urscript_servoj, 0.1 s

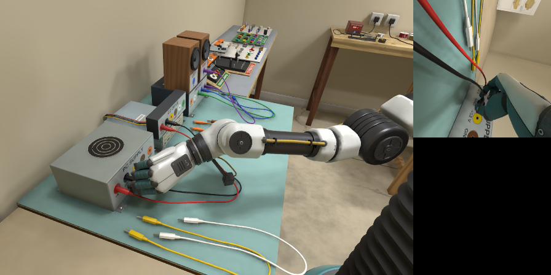R joints 42 -3 57 26 -30 -100, 761 -179 48, 81 -35 -47, 43 90 7, 8, tips 15 31 124, 15 63 125, 6 44 74, -10 40 65, -22 39 59. Torso joints 338. Base. Camera 677 229 464, -13 -80 -59, -99 11 6
servoj([0.7267, -0.0535, 0.9995, 0.4602, -0.5149, -1.7389])
rq_move(235)
set_thumb([0.015, 0.031, 0.124])
set_index([0.015, 0.063, 0.125])
set_middle([0.006, 0.044, 0.074])
set_ring([-0.010, 0.040, 0.065])
set_little([-0.022, 0.039, 0.059])
set_torso([0.338])
set_base([0.000, 0.000, 0.0000])

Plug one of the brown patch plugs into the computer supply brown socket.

servoj([0.7005, -0.0614, 1.0814, 0.4096, -0.5659, -1.6877])
rq_move(233)
set_index([0.015, 0.065, 0.125])
set_ring([-0.010, 0.039, 0.065])
set_little([-0.021, 0.039, 0.059])
set_base([0.000, 0.000, 0.0001])
